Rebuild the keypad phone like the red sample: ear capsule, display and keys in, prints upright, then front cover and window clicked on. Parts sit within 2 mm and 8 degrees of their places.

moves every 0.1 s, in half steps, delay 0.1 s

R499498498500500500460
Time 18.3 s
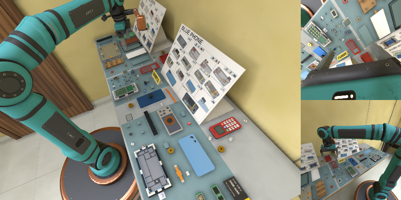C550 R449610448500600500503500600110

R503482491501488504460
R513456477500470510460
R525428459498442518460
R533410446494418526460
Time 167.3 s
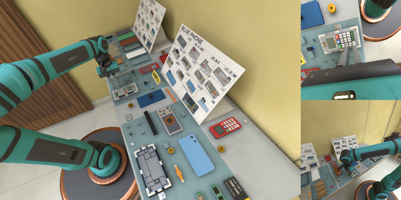C550 R427646402509597476407500463014

R519468450504514499503
R532466415507524500500
R540478395508530502500
R544490387509534503500
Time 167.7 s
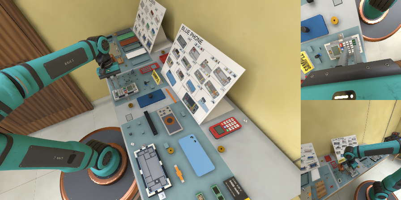C550 R431642393507597478404500472017

R542494391510536500500
R539498398510536500500
R537498405509534499503
R536498410509534499500
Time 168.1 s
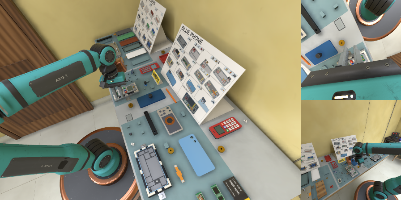C550 R439641374501599484400500493017

R533498414508532497500
R533500417508532497500
R534500419506532498500
R534500419506532498500
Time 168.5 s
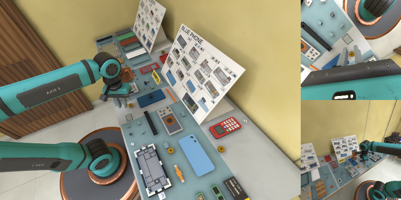C550 R445641359498600490401500513020

R534498419507530495500
R534498419507528495500
R533502417505526497500
R535506416505526497500
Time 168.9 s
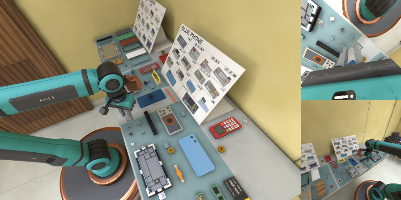C550 R451641345498600496405500531020

R536510415505524497500
R534518421502522496500
R528530435501518497500
R520536455501512497500
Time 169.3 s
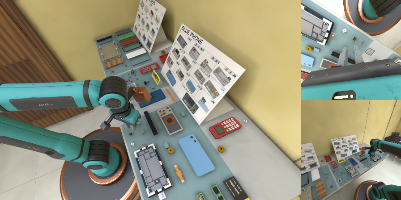C550 R458644329500600500411500546020

R511524473
R505510489
hold
hold
